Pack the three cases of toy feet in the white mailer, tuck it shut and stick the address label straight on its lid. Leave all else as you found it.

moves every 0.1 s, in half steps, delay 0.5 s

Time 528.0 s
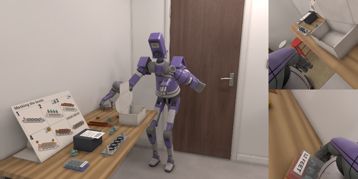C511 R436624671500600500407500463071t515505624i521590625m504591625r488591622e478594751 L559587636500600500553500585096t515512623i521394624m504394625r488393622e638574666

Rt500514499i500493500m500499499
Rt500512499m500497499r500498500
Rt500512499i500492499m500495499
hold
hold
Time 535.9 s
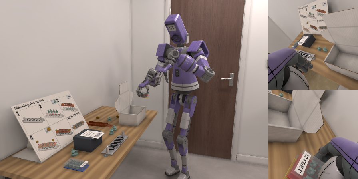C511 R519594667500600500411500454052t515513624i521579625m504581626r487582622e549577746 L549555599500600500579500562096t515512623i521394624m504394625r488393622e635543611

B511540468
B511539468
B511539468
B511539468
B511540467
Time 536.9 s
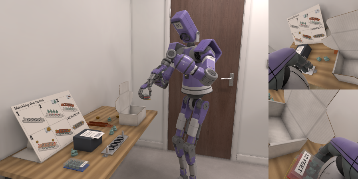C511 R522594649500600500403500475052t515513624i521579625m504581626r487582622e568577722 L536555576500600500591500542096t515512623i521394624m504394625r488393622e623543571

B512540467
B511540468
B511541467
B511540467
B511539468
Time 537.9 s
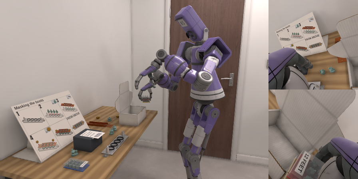C511 R521594630500600500400500500052t515513624i521579625m504581626r487582622e584577688 L516555555500600500598500518096t515512623i521394624m504394625r488393622e599543529

B510537470
Rt499512499i500492500 B510536471
B509535472
B509533472
B509533472
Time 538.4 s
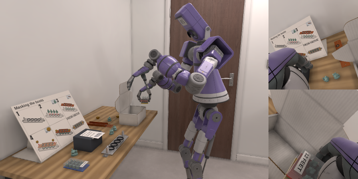C511 R519594621500600500401500512052t517513624i521580625m503581625r488581621e588577672 L505555548500600500600500506096t515512623i521394624m504394625r488393622e584543511

B509532474
B509532475
B508531475
B508530476
Rt498512499i500493499 B508528477
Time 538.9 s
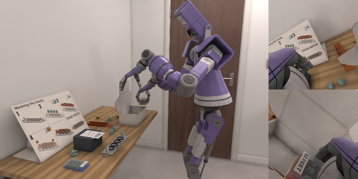C511 R516594613500600500403500523052t516513624i521579626m503581625r488581621e591577655 L494555542500600500600500495096t515512623i521394624m504394625r488393622e568543497

B507527478
B507526478
B507525479
B506524481
B506522482
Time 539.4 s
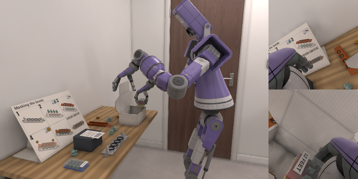C511 R512594606500600500405500532052t516513624i521579626m503581625r488581621e591577641 L484555537500600500599500486096t515512623i521394624m504394625r488393622e553543485

B506521483
B505519484
Rt501513499m501497500 B504518485
B504517486
B504515488
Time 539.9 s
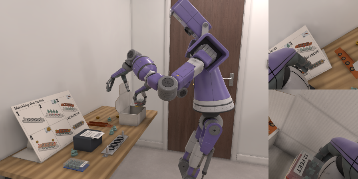C511 R509594601500600500408500539052t514513625i521579625m503581625r488582621e590577630 L475555535500600500598500478096t515512623i521394624m504394625r488393622e540543477

B504514489
B503513490
B503511491
B502510492
B502508493
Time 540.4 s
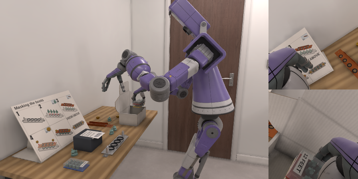C511 R507594598500600500411500545052t515513625i521579625m504581626r488582621e589577621 L469555534500600500596500472096t515512623i521394624m504394625r488393622e530543472

B502506495
Rr499499501 B502505496
B501504497
hold
hold
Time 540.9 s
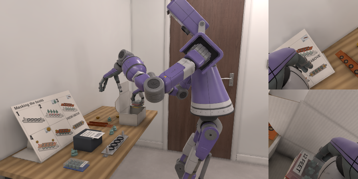C511 R505594596500600500412500548052t515513625i521579625m504581626r488582621e588577616 L465555533500600500595500469096t515512623i521394624m504394625r488393622e524543469

hold
hold
hold
hold
R479514508
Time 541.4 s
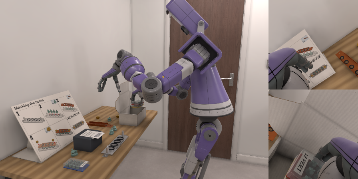C511 R504594595500600500413500549052t515513625i521579625m504581626r487582622e588577614 L464555532500600500595500468096t515512623i521394624m504394625r488393622e521543468

R458530515
R462544514
R475556509
R491566504
R498568500
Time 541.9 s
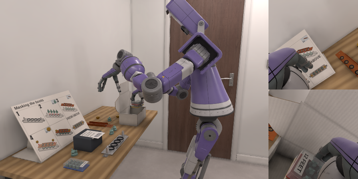C511 R504594595500600500413500549052t515513625i521579625m504581626r487582622e588577614 L464555532500600500595500468096t515512623i521394624m504394625r488393622e521543468

R502568500
R500562500e515504501
R500550500e506498511
R500534500e504498509
R500518500
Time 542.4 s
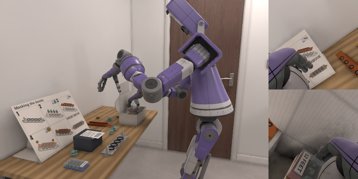C511 R497609598501600500413501549052t515513625i521579625m504581626r487582622e587577613 L464555533500600500595500468096t515512623i521394624m504394625r488393622e521543468

hold
hold
Rt500509499i500495500m500498500
Rt500503500i500498500m500499500r500499500
Rt500499500i500501500m500501500r500501500
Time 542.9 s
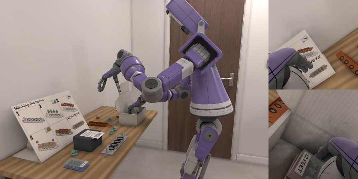C511 R497623598500600500413500549052t515513625i521579625m504581626r487582622e589577613 L464555533500600500595500468096t515512623i521394624m504394625r488393622e521543468

Rt500499500i500501500m500501500r500502500
Rt500498500i500502500m500502500r500503500
Rt500498500i500502500m500503500r500503500
Rt500495500i500506500m500506500r500505500
Rt500494500i500506500
Rt500496500
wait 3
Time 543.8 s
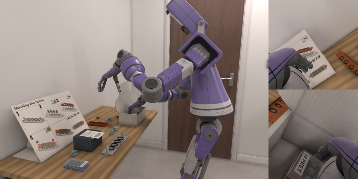C511 R497623598500600500413500549059t515510625i521583626m504584626r487586622e589577613 L464555533500600500595500468096t515512623i521394624m504394625r488393622e521543468

R500464500 L485524456502476502500t500495501i500505501m500506500r500506500
R500424500 L469550413507454503500t500489501i500511501m500511500r500511500
R500410500 L463558395509446504500t500492501i500507501m500511500r500511500
R502410502500498500500 L463558393507444505500t500494500i500505500m500505500r500505500
R517418521500490502500 L464556399505446503500t500496500r500503500
R532420542500480502500e519484561 L464558399507444503500t500486501i500508501m500503500
R544426564499472504500 L465556401507444505500t500498500i500501500m500501500r500501500
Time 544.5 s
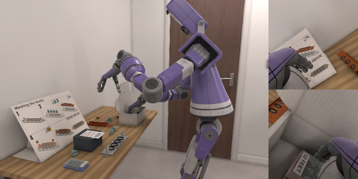C511 R497620598500600500413500549068t515505625i521588626m504588626r487589622e589577613 L463557529500600501597501475096t515511623i521396625m504395625r488395622e523544466

R548424580499464506500 L464558397505444505500t500503500m500501500
R543422589499456506500 L463560395505444505500
R532420593499450506500 L464558397507444505500e505510505
R520420594500448508500 L464558399507444505500
R512418596500448508500 L462558398507444505500
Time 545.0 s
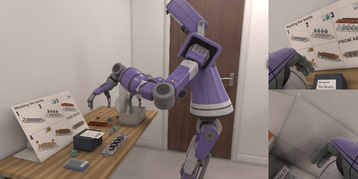C511 R501594604498600500408498540068t515505625i521588626m504589626r487589622e591573626 L452574498494600507595503531071t515494625i521409626m504407625r488406622e535549455

R509418598500446508500 L464560397507444503500
R509420600498444509500 L465560401505446503500
R511424602498444511500e496442540 L472564424503458503500
R514432593498448511500e481456525 L480562453503472503500
R511456561499466506500e483472514 L489542476500484502500
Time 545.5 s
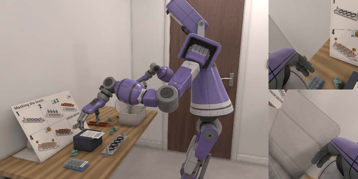C511 R510575625492600498400492502068t515505625i521588626m504589626r487589622e602561646 L443588473487599509571503571078t515499625i521407626m504407625r488406622e537551456

R504486518e493490506
R502502498500498500500
hold
hold
hold
